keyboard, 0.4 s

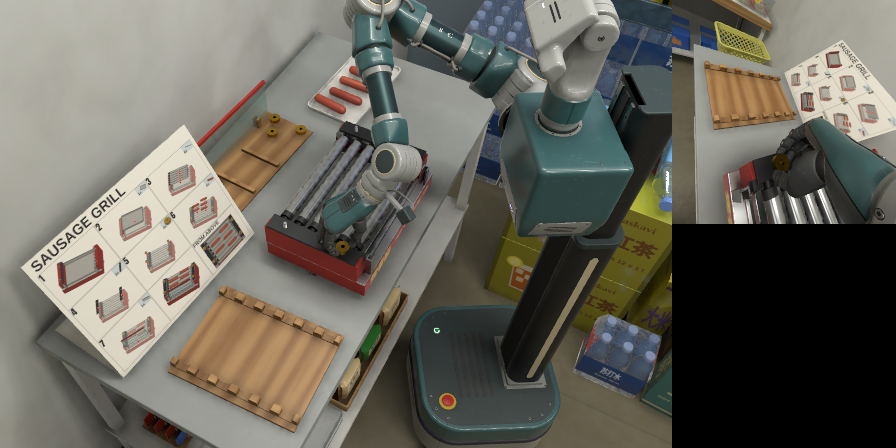R 22 1066 767, 0 100 0, -95 0 -30, 19, tips 13 29 124, 22 64 126, 4 63 125, -13 59 122, -27 60 109. Base. Camera 1196, 1 79 61, 100 -1 0

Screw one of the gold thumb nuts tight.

> e48 x15 thumb 3 5 -2 index 0 -3 -2 middle -1 -1 -1
